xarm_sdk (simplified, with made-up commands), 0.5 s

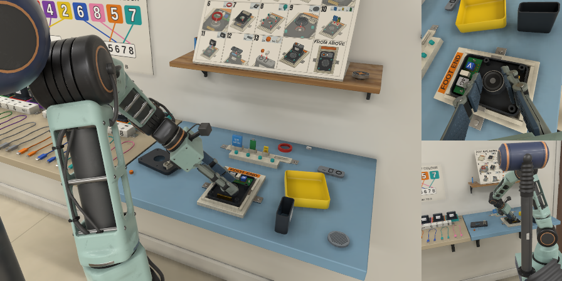R 458 125 46, 49 -50 -71, -72 -69 -1, 38. Base. Camera -148 -317 578, 68 56 -48, 63 -77 -1
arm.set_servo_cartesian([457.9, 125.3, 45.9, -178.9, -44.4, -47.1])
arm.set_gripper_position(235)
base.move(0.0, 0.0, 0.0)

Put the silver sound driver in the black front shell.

arm.set_servo_cartesian([457.9, 125.3, 46.4, -178.9, -44.4, -47.1])
arm.set_gripper_position(331)
base.move(0.0, -0.1, 0.0)
